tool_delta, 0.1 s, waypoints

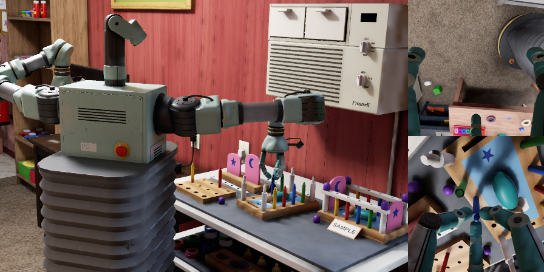R 265 556 1801, 0 100 0, -50 0 -86, 13, tips 0 -14 146, 12 7 146, -12 7 146. L -530 381 1969, 0 100 0, 97 0 -26, 142, tips 0 82 147, 71 -41 147, -71 -41 147. Base. Camera 669, 1 23 97, 100 -2 0

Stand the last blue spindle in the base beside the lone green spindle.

R500501479500500501504t500500500i502501500m498501500 L500499500500500500500 B500500500
